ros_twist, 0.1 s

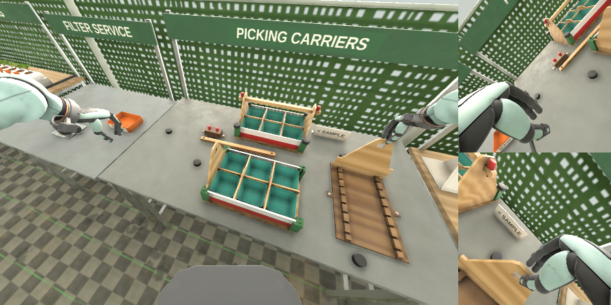R 536 -556 193, -8 3 -100, 94 -34 -8, 15, tips 13 26 105, 18 53 105, 4 53 105. L 503 360 240, 0 0 -100, -94 34 0, 18, tips 13 -24 105, 18 -55 105, 3 -54 105. Base. Head 0 42. Camera 136 0 577, 66 0 -75, 0 -100 0

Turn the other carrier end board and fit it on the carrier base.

right_twist: {linear: {x: 0.003, y: -0.002, z: -0.027}, angular: {x: 0.00, y: 0.00, z: 0.00}}
right_gripper: {position: 0.015}
right_thumb: {thumb_x: 0.000, thumb_y: 0.000, thumb_z: 0.000}
right_index: {index_x: 0.000, index_y: 0.000, index_z: 0.000}
right_middle: {middle_x: 0.000, middle_y: 0.000, middle_z: 0.000}
left_twist: {linear: {x: 0.000, y: 0.000, z: 0.000}, angular: {x: 0.00, y: 0.00, z: 0.00}}
left_gripper: {position: 0.018}
left_thumb: {thumb_x: 0.000, thumb_y: 0.000, thumb_z: 0.000}
left_index: {index_x: 0.000, index_y: 0.000, index_z: 0.000}
left_middle: {middle_x: 0.000, middle_y: 0.000, middle_z: 0.000}
cmd_vel: {linear: {x: 0.000, y: 0.000}, angular: {z: 0.00}}
head: {pan: 0.00, tilt: 0.00}
